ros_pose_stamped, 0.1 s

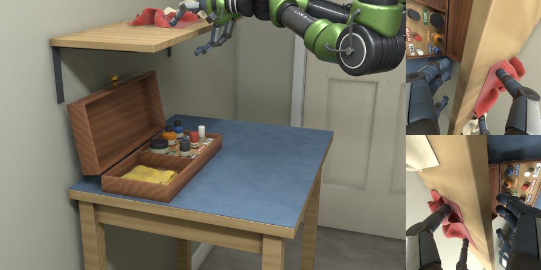R 559 -144 357, 74 12 -66, -67 14 -73, 83, tips 0 -51 145, 12 49 146, -12 49 146. L 561 -25 357, 74 -9 -66, 67 14 73, 83, tips 0 51 145, 12 -49 146, -12 -49 147. Base. Camera 92 1270 559, 30 -90 -33, -95 -31 0
right_pose: {position: {x: 0.5589, y: -0.1435, z: 0.3571}, orientation: {x: -0.617, y: 0.672, z: -0.224, w: 0.343}}
right_gripper: {position: 0.0831}
right_thumb: {thumb_x: 0.0000, thumb_y: -0.0511, thumb_z: 0.1452}
right_index: {index_x: 0.0115, index_y: 0.0491, index_z: 0.1464}
right_middle: {middle_x: -0.0115, middle_y: 0.0491, middle_z: 0.1465}
left_pose: {position: {x: 0.5609, y: -0.0249, z: 0.3572}, orientation: {x: 0.612, y: 0.676, z: 0.238, w: 0.335}}
left_gripper: {position: 0.0829}
left_thumb: {thumb_x: 0.0000, thumb_y: 0.0508, thumb_z: 0.1454}
left_index: {index_x: 0.0115, index_y: -0.0494, index_z: 0.1464}
left_middle: {middle_x: -0.0115, middle_y: -0.0490, middle_z: 0.1466}
base: {forward: 0.0000, left: 0.0000, turn_left: 0.000}

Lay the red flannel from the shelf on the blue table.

right_pose: {position: {x: 0.5589, y: -0.1435, z: 0.3569}, orientation: {x: -0.617, y: 0.672, z: -0.224, w: 0.343}}
right_gripper: {position: 0.0825}
right_thumb: {thumb_x: 0.0000, thumb_y: -0.0501, thumb_z: 0.1462}
right_index: {index_x: 0.0115, index_y: 0.0495, index_z: 0.1463}
right_middle: {middle_x: -0.0115, middle_y: 0.0494, middle_z: 0.1465}
left_pose: {position: {x: 0.5609, y: -0.0246, z: 0.3555}, orientation: {x: 0.612, y: 0.676, z: 0.238, w: 0.335}}
left_gripper: {position: 0.0831}
left_thumb: {thumb_x: 0.0000, thumb_y: 0.0509, thumb_z: 0.1449}
left_index: {index_x: 0.0115, index_y: -0.0498, index_z: 0.1464}
left_middle: {middle_x: -0.0115, middle_y: -0.0488, middle_z: 0.1466}
